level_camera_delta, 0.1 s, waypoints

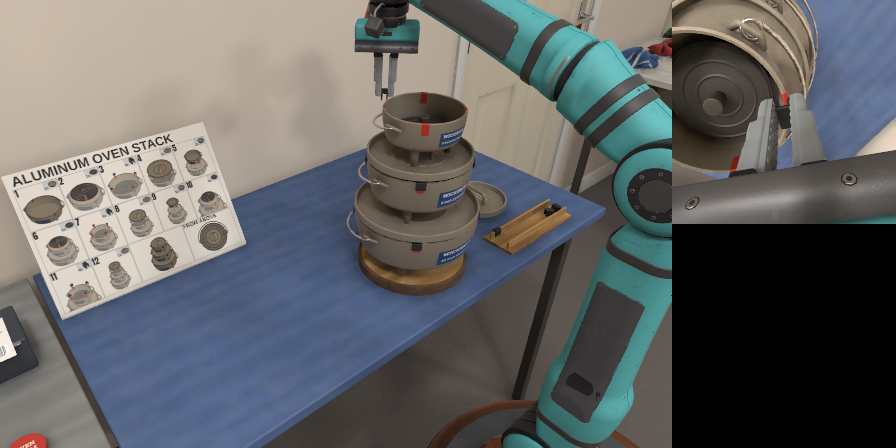R 88 355 961, 0 100 1, -99 0 12, 12. Camera 762, -1 57 82, 100 1 0

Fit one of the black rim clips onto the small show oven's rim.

R500520500500500500488
